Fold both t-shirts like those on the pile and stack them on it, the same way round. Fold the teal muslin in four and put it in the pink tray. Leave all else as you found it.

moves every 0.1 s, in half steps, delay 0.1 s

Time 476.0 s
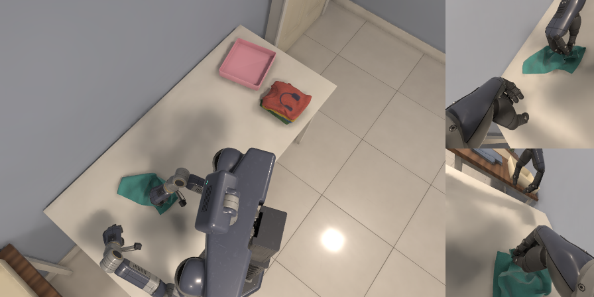C566 R434912365492600497407492463000t514536625i521550625m503549626r487547621l472549609e528893357 L396899322498600506532507405031t515476625i521430625m504430625r488429622l472427609e457890259

R532458534499506503500 L513500514
R533462535497506504500 L517502516500502500500
R535468536497506504500 L519504520
R538478542500506504500 L522504523501504502500
R539486543500508504500 L524504526501504502500
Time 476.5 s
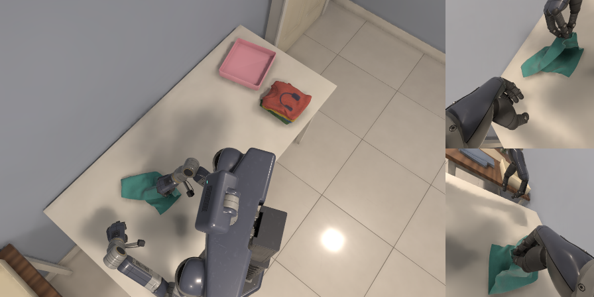C566 R443901374489599496406488469000t514536625i521550625m503549626r487547621l472549609e528892354 L399900326498600506530507405031t515476625i521430625m504430625r488429622l472427609e458891261

R540494545499508503500 L527508529500506500500
R540500545498508501500 L532512534500508500500
R540504545499510503500 L534518537500510500500
R540506545501510502500 L536522538500510500500e511504504
R538506546501508502500 L537524540500508500500
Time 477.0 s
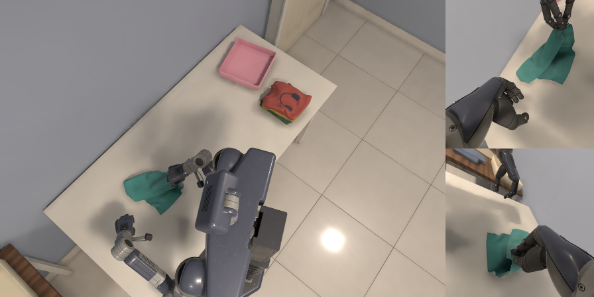C566 R453899386485599496404484477000t514536625i521550625m503549626r487547621l472549609e527890346 L407903335498600507524507403031t515476625i521430625m504430625r488429622l472427609e461893263

R535506545498508501500 L537524540500508500500
R534508543498508501500m501495497 L537526540500508500500
R533510542501510502500 L537528540500510500500
R534520539500510500500e480500494 L535528536500510500500
R534530537500508500500 L534528534500508500500
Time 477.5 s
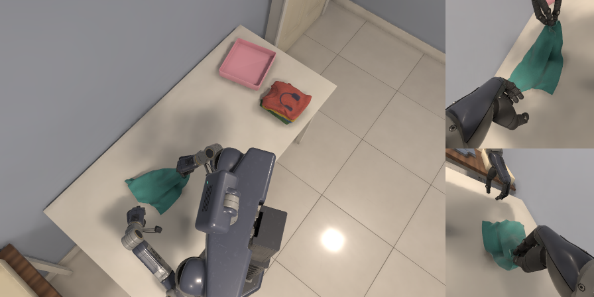C566 R463902399482598497403482485000t514536625i521550625m504549626r487547621l472549609e522890345 L417910346499600506515506401031t515476625i521430625m504430625r488429622l472427609e465894265

R530538534502508499500 L533530531500508500500
R526540530502508499500 L529528528498508501500
R519534522500508500500 L522522523498506501500
R514524515 L516514515500504500500
R508512507
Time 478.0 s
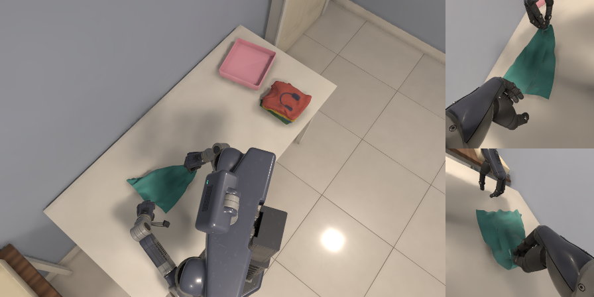C566 R470911407482598499402482493000t514536625i521550625m504549626r487547621l472549609e519890344 L425918354499600505508505400031t515476625i521430625m504430625r488429622l472427609e467894267

R503502501 L503502501
hold
hold
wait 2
L501498497
R501498497
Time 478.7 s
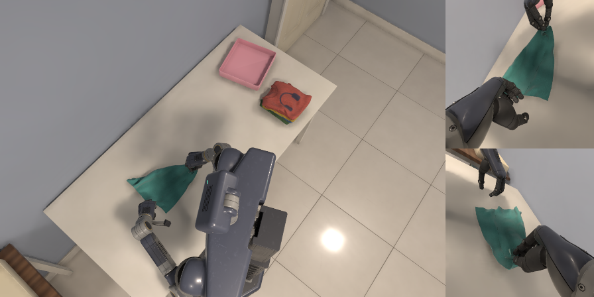C566 R471913408482598499402482493000t514536625i521550625m504549626r487547621l472549609e519890344 L426919355500600505507505400031t515476625i521430625m504430625r488429622l472427609e467894267

hold
hold
hold
L505500502500508500500t500497499r500504500l500504500
L509500505500518500500t501493499i500502500m500501500
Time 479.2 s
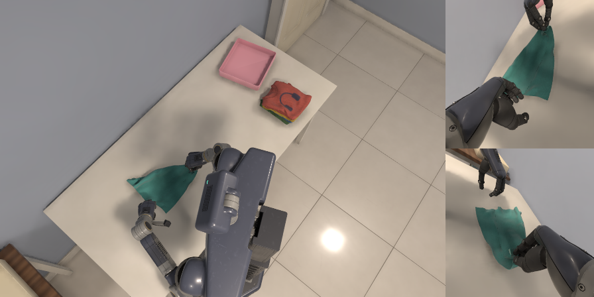C566 R471913408482598499402482493000t514536625i521550625m504549626r487547621l472549609e519890344 L426919355500600505506505400031t515476625i521430625m504430625r488430622l472428609e467894267

L512502507500528500500t500497500m500503500
L515504508500532500500t500498500i500501500m500501500
L515504508498534501500t500493498i500504499m500502499
R502500499 L515504508498534501500t500499500i500501500m501500500
L513504509500534500500t500495499i500502500m500502500
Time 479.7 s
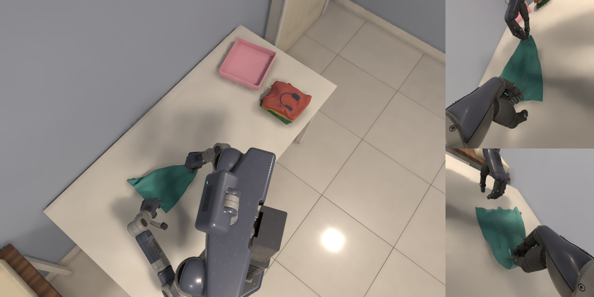C566 R471913408482598499402482493000t514536625i521550625m504549626r487547621l472549609e519890344 L429920357501600504478504402020t515468623i521433625m504433625r488433622l472431609e459892267

L515504508500536500500t501492498i500504499m500503500
L515504508500536500500t500504501i500501501m500501501
L513506509500534500500i500499501
L512506507500534500500m500499500
L514506506500534500500e462480514
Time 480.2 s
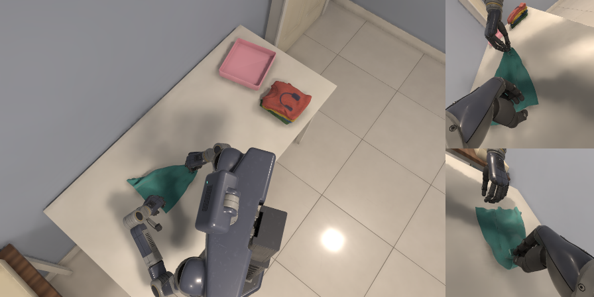C566 R471913408482598499402482493000t514536625i521550625m504549626r487547621l472549609e519890343 L433922359502600503447504415022t515471624i521434626m504434626r488433622l472431609e449888270

L514508506500534500500
L512508506500534500500
L512508506500534500500
L512508506500534500500
L512508506500536500500
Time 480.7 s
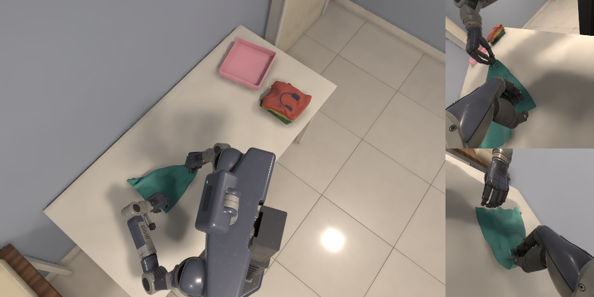C566 R471913408482598499402482493000t514536625i521550625m504549626r487547621l472549609e519890343 L436924361503600502422504437024t515472624i521434626m504434625r488433622l472431609e440883276

L511510504500536500500
L511510504500534500500
L509510505500532500500
L508508503500526500500
L506506499500518500500
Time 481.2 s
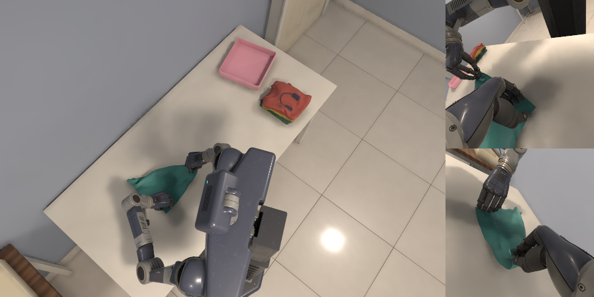C566 R471913408482598499402482493000t514536625i521550625m504549626r487547621l472549609e519890343 L438927363503600501406504465024t515472624i521434626m504434625r488433622l472431609e435878284

hold
L502500499500502500500
hold
hold
L502506499
L503514501
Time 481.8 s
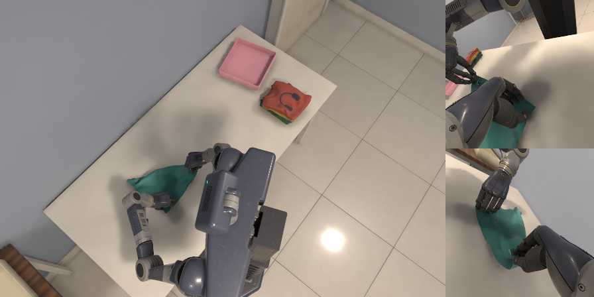C566 R471913408482598499402482493000t514536625i521550625m504549626r487547621l472549609e519890343 L439927363504600501404504471024t515472624i521434626m504434625r488433622l472431609e434877287

L503516501
L501514502501500502500
L501514502
L503514501
hold
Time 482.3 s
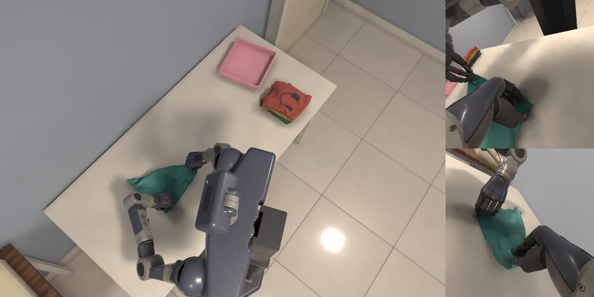C566 R471913408482598499402482493000t514536625i521550625m504549626r487547621l472549609e519890343 L439932363503600501404503471024t515472624i521434626m504434625r488433622l472431609e435877287

L502506499
hold
hold
Lt499495500i500506500m500504500r500505500l500505500
hold
Li500506500m500505500r500506500l500505500
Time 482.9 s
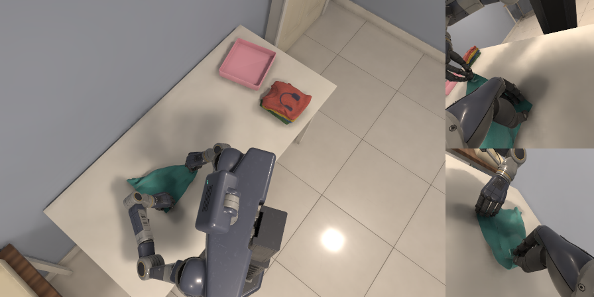C566 R471913408482598499402482493000t514536625i521550625m504549626r487547621l472549609e519890343 L439932364503600501404503471019t515470624i521437626m504436625r488436622l472434609e435877288

Lt500496500i500507499m500505500r500506500l500505500
Lt500496500m500505500r500506500
Lt500496500i500506500m500505500r500506500l500505500
L504504498t501496500i500504500m500505500r500506500l501505500
Lt501495500i500505500m500505500r500506500l501505500
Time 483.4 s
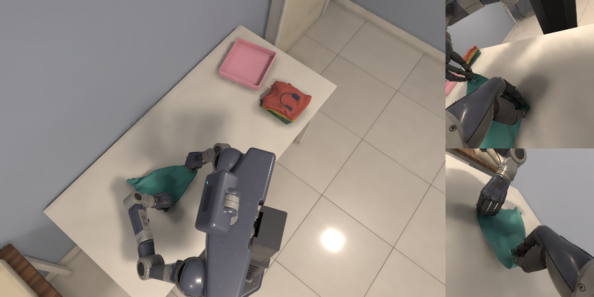C566 R471913408482598499402482493000t514536625i521550625m504549626r487547621l472549609e519890343 L438932364503600501404503471006t514465624i521445626m504443625r488445622l472441609e435877288

Lt501495500i500506499m500505500r500506499l500505500
Lt500495500m500505500r500505499l500504500
Lt500494500i500505499m500506500l500505500
Lt500493499m500506499l500504500
Lt500492499
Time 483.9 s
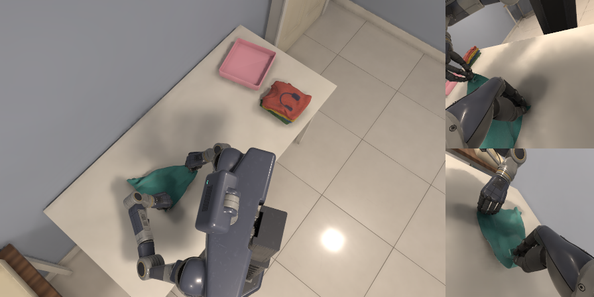C566 R471913408482598499402482493000t514536625i521550625m504549626r487547621l472549609e519890343 L439932364503600501404503471000t514461625i522451625m504451626r488453621l472449609e435877288

Li499502499m500501499
Lt501489496i499505498m500502499
Lt502484494i499508497m501504498
Lt502483493i499510496m501505498
hold
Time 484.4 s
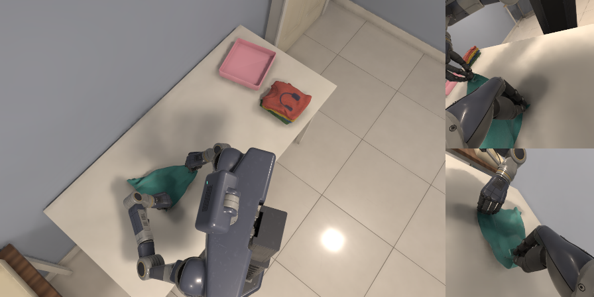C566 R471913408482598499402482493000t514536625i521550625m504549626r487547621l472549609e519890343 L439932364503600501404503471000t514457624i522450626m504453625r488453621l472451609e435877288

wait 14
L501496497
L501486497
L501474497
L498468496
L496466495501492497500e491494486
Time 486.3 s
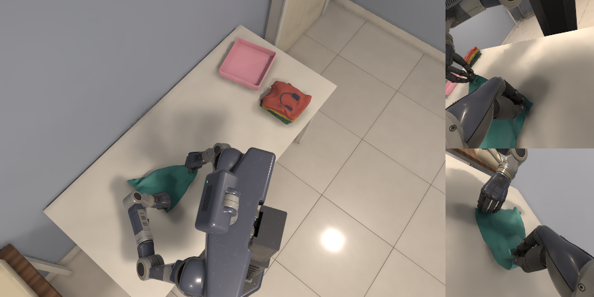C566 R471913408482598499402482493000t514536625i521550625m504549626r487547621l472549609e519890343 L439929363503600501404503471000t515456624i523450626m504453625r488453621l472451609e435877287

L494466492504484494500
L492468488503482492500t500499500i498501500m500497500r500496500l500498500
L489472487503482492500l500496500
L491478491502486495500
L494484492501492497500t501496499i499503499
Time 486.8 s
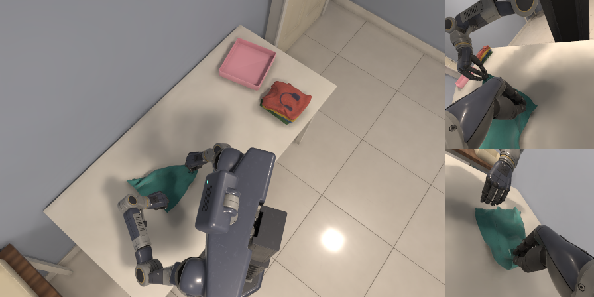C566 R471913408482598499402482493000t514536625i521550625m504549626r487547621l472549609e519890343 L436921362508600504409509459000t515457625i521449626m504451625r488450621l472449609e434878282

Lt501498499i500502499
L501498497500498500500t501499499i500501499m500499500
L502500499
Lt501497499
Lt501496499
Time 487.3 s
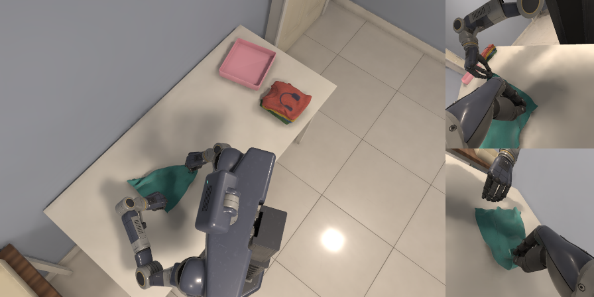C566 R471913408482598499402482493000t514536625i521550625m504549626r487547621l472549609e519890343 L435919361509599505411510455000t514460625i521451625m504450625r488449621l472447609e435878280

hold
hold
Li501499500
Lm500501500
Lt501497499i501498500
hold
Lt501498499
hold
Lt501497499
hold
Lt501496499
hold
hold
Lt501497499
hold
hold
hold
Lt501496499
hold
hold
Lt501497499
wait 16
L505504502500502500500t500497499i501495502m500499500
L510508506499506503500t500504500i501489503m500493501r499493501l499494501
L512514512497510504500t500515500i501481501m500487501r500489500l500485501
L515520513498512505500t500520500i500480500m500485500r500485500l500482500
L514522511498514505500t501515500m500489499
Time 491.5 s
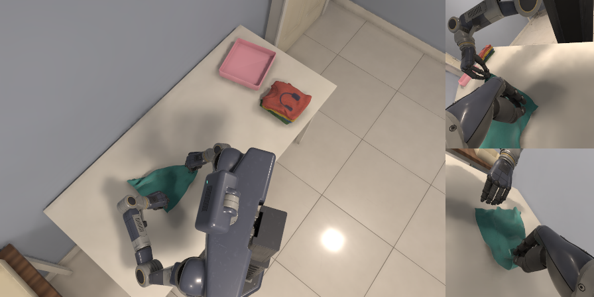C566 R471913408482598499402482493000t514536625i521550625m504549626r487547621l472549609e519890343 L437921362508600503409508459007t514464624i523441628m504444626r487443622l471440610e434877283

L513522509498514505500i499493499m500490499r500490500l501493499
L511524508500512504500
L509526505500510504500
L506526504499506503500l500499500
L505526502t500499500
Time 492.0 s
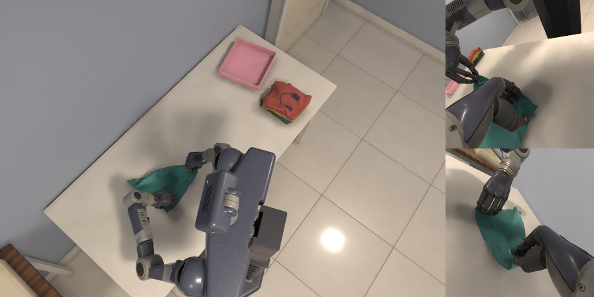C566 R471913408482598499402482493000t514536625i521550625m504549626r487547621l472549609e519890343 L440928365504600501405504470036t514479624i522428626m504429625r487428621l473427609e434876288

L504520500i499501499
L502514499
L501506497
Lt500499500
hold
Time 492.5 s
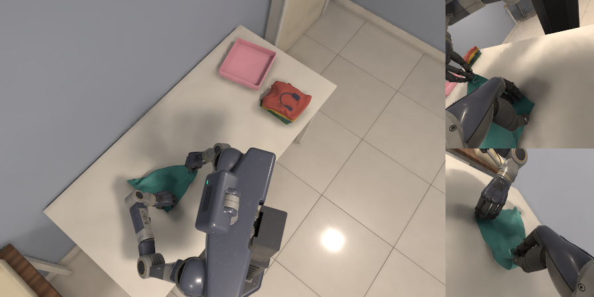C566 R471913408482598499402482493000t514536625i521550625m504549626r487547621l472549609e519890343 L440932365503600501404503471035t515478624i521429625m504428625r487428621l472426609e435877289

L502504499
Lt501497500i500503500m500504500r500504500l500504500
Lt500496500r500505500l500505500
Li500503500m500504500r500505500l500505500
Lt500496500i500503500m500504500r500505500l500505500
Li500503500m500504500r500505500l500505500
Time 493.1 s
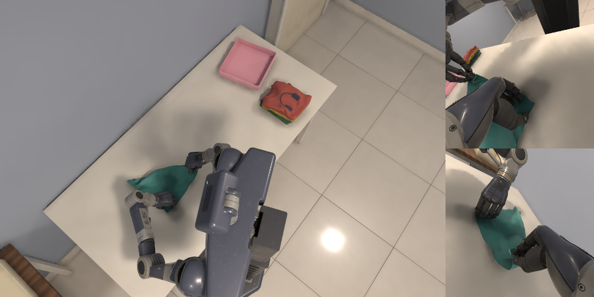C566 R471913408482598499402482493000t514536625i521550625m504549626r487547621l472549609e519890343 L440932365503600501404503471028t515475624i521432625m504433625r487433621l472431609e435877289

Lt501497500i500503500m500504500r500505500l500505500
Lt501496500i500503500m500504500r500505500l500505500
Li500503500m500504500r500505500l500505500
Lt500496500i500503500m500505500r500505500l500505500
Lt500496500i500503500m500505500r500505500l500505500
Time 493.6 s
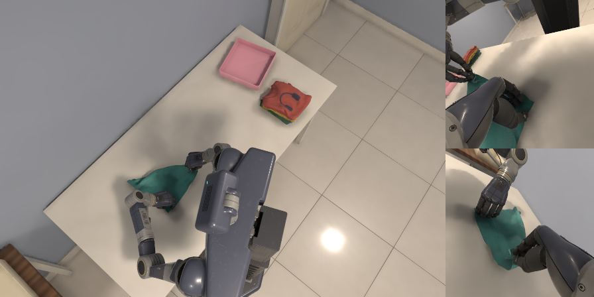C566 R471913408482598499402482493000t514536625i521550625m504549626r487547621l472549609e519890343 L440932365503600501404503471018t515471624i521437625m504439625r487442622l472439609e435877289

Lt500496500i500503500m500505500r500505500l501505500
Lt500496500i500504500m500505500r500505500l501505500
Lt501496500m500505500r500505500l500505500
Lt501496500i500504500m500505500r500505500l500505500
Lt501495500i500504500m500505499r500505500l500505500
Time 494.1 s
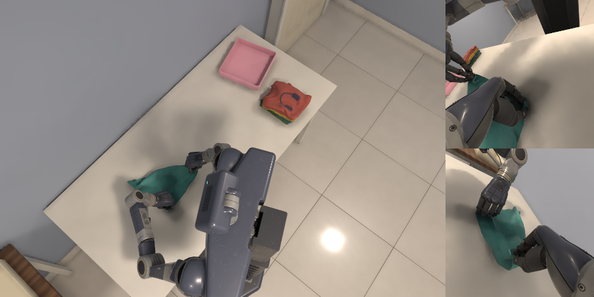C566 R471913408482598499402482493000t514536625i521550625m504549626r487547621l472549609e519890343 L440932365503600501404503471007t515467624i521442625m504447626r487449622l472447609e435877289

Lt500495500i500504500m500506499
Lt500495500i500504500m500505500
Lt500494500i500505500
Lt501494500i500505500
Lt501493500i500506499
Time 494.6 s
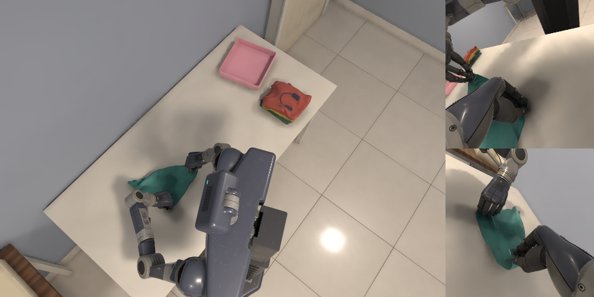C566 R471913408482598499402482493000t514536625i521550625m504549626r487547621l472549609e519890343 L440932365503600501404503471000t514463625i521446626m504453626r487453622l472451609e435877289

Lt501492499i500506498
Li500503499
Lt501492497i500504499m500502499
Lt502489496i499506498m500504498
Lt502486495i499508497
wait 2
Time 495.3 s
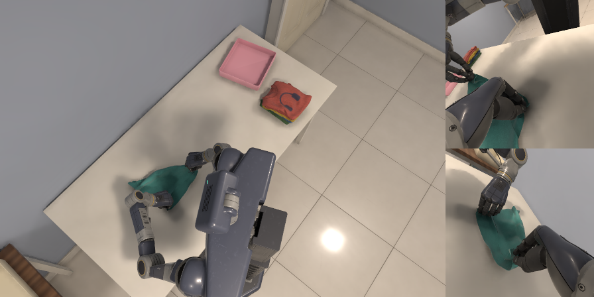C566 R471913408482598499402482493000t514536625i521550625m504549626r487547621l472549609e519890343 L440932365503600501404503471000t514458625i521451625m504453626r487453622l472451609e435877289

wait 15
L501496497
L501488497
L499476498
L498466496m501504498
L497464493501492497500
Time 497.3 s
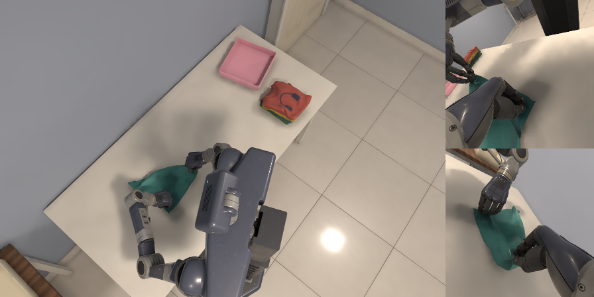C566 R471913408482598499402482493000t514536625i521550625m504549626r487547621l472549609e519890343 L440930365503600501404503471000t514457625i521450626m504453626r487453622l472451609e435877289

L493466490502484495500e496502478
L490470489503482492500e497504475
L489472487504482494500t501500500i500500499m500497500r500496500l500496500e501504475
L492478488502486495500e504504480
L494484492501492497500m500498499
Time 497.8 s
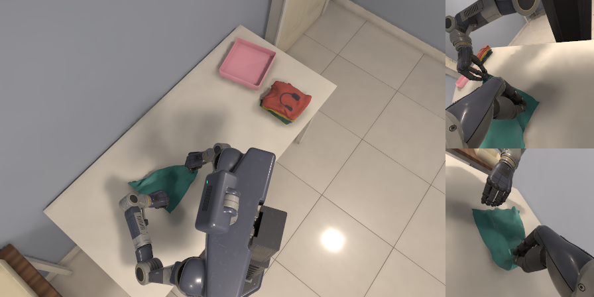C566 R471913408482598499402482493000t514536625i521550625m504549626r487547621l472549609e519890344 L438921363508600504409508459000t514457625i521449626m504452626r487453622l472451609e434877283

L497492495501496497500t501497499i499503499m500500499
Lt501496498i499504499
L502500499
Lt501496499
Li500504499r500499500l500499500
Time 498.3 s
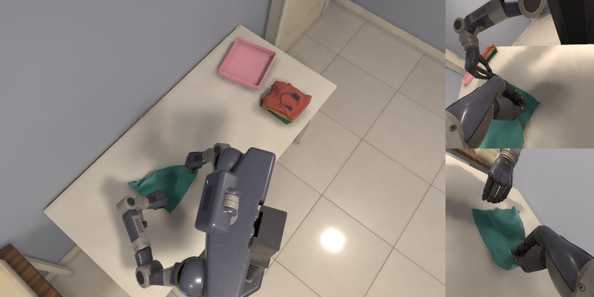C566 R471913408482598499402482493000t514536625i521550625m504549626r487547621l472549609e519890343 L437919362510599505411511455000t514457624i521448626m504450625r487450622l472448609e435878281

L507504501499494503500t501502500i500498500m500496500r500495500l499495500
L514510502497486504500t501513501i500488501m500487501r500490500l500491501
L521514503497478504500t501518500i501484501m500483501r500482500l500482500
L522518505497472504500t500517500i500487500m500488500
L522522505497468504500i500492499m500491500
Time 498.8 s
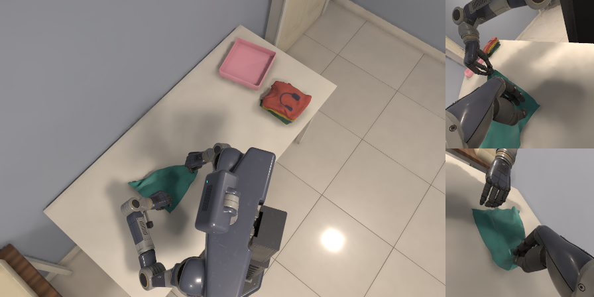C566 R471913408482598499402482493000t514536625i521550625m504549626r487547621l472549609e519890343 L440921363507600504417508444020t515470625i522435627m504436626r487435622l472434610e438881279

L520524504496468506500t500504500r500496500l500496500
L518524505498472505500m500497500
L515526504499478503500i500499500
L512528503499488503500
L510528502
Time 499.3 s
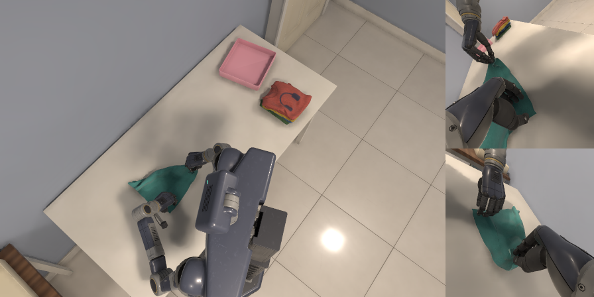C566 R471913408482598499402482493000t514536625i521550625m504549626r487547621l472549609e519890343 L444929364502600503434503425032t515477625i521430626m504430626r487429622l472427610e447887274

L507522501
L504516500
hold
L504508498
hold
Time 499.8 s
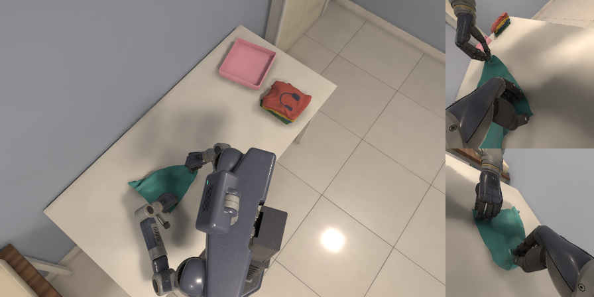C566 R471913408482598499402482493000t514536625i521550625m504549626r487547621l472549609e519890343 L445932364501600502434503425032t515477624i521430626m504430626r487429622l472427610e449888274

Lt500499500
Lt500495500i500505500m500505500r500505500l501504500
L504508500i500506500
L505508502t500495500i500506500m500506500r500505500l500505500
L505508502t500495500i500506500m500506500r500506500l500505500
L505508502t501495500i500506500m500506500l500506500
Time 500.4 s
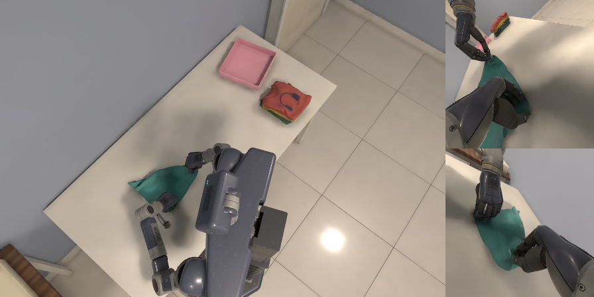C566 R471913408482598499402482493000t514536625i521550625m504549626r487547621l472549609e519890343 L445932365501600502434502425024t514474625i521436626m504436626r487434622l472432610e449888274

L508508503t501495500i500507500m500506500r500506500l500506500
Lt501495500i500507500m500506500r500506500l500506500
L507508501t501495500i500507500m500506500r500506500l500506500
L507508501t501494500i500507500m500506500r500506500l500506499
L505508502t500494500i500507499m500506500r500506500l500506499
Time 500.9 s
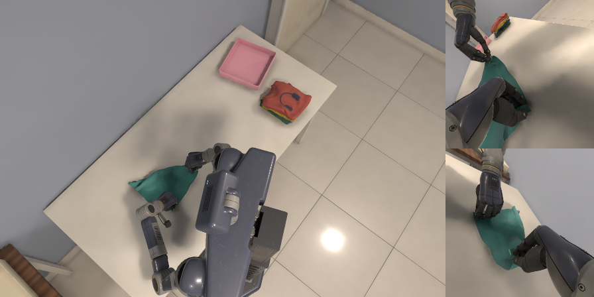C566 R471913408482598499402482493000t514536625i521550625m504549626r487547621l472549609e519890343 L446932366501600503434503425007t515468625i521446626m504445626r487444622l472442610e449888275

L504508500t500494500i500506498m500506499r500506500l500506500
L505508502t500494500m500505500r500506500
Lt501496499m500501499l501505500
L505508502t501490497i499505498m500503498
L504508500t502485495i499508497m501504498
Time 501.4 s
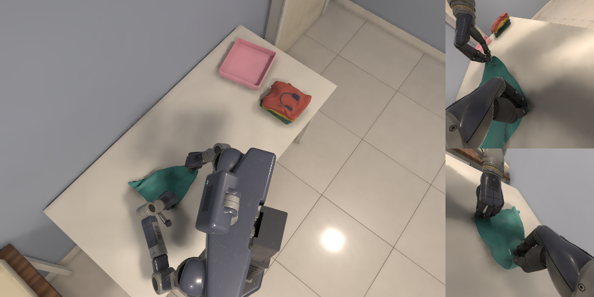C566 R471913408482598499402482493000t514536625i521550625m504549626r487547621l472549609e519890343 L447932367501600503434503425000t514465625i522451625m504451626r487452622l472450609e449888275

Lt502483494i499509496m501505498
hold
Li498508497
Lt502484495
hold
hold
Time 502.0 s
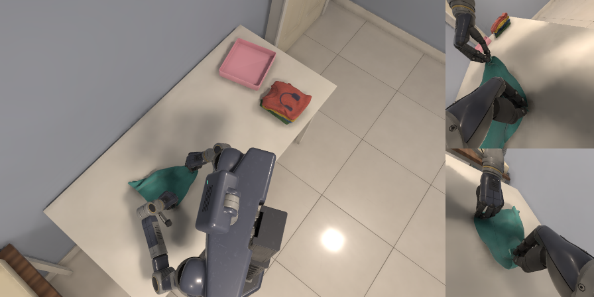C566 R471913408482598499402482493000t514536625i521550625m504549626r487547621l472549609e519890343 L447932367501600503434503425000t514464625i521452625m504451626r487453622l473451609e449888276

L501498497i499508497
L501488497
L498474496
L497462495
L494458492505496496500
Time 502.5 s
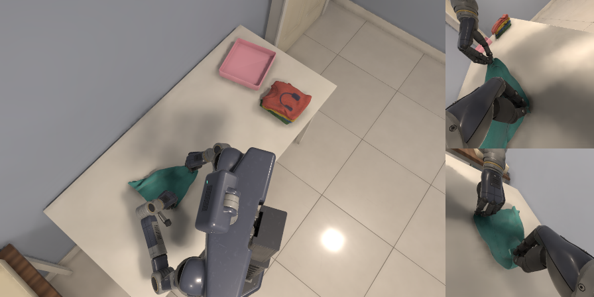C566 R471913408482598499402482493000t514536625i521550625m504549626r487547621l472549609e519890343 L446928366502600502434503425000t514464625i522452625m504451626r487453622l473451609e449888275

L489460490508490494500e499500485
L483466488508488494500
L481468485508490494500
L479470484510490493500
L476472483508490494500
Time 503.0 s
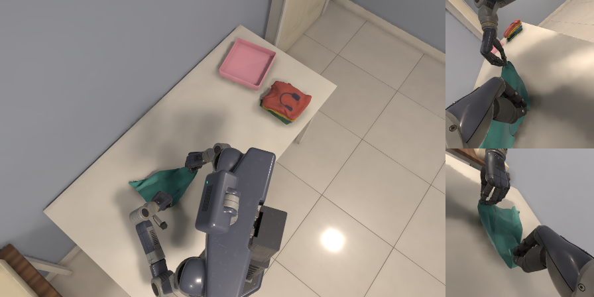C566 R471913408482598499402482493000t514536625i521550625m504549626r487547621l472549609e519890343 L442918364507599510441512420000t514464625i522452625m504451626r487453622l473451609e449888272

L473476482508490494500
L473480482506492495500
L479484484505494496500
L486490489504496498500
L495496494
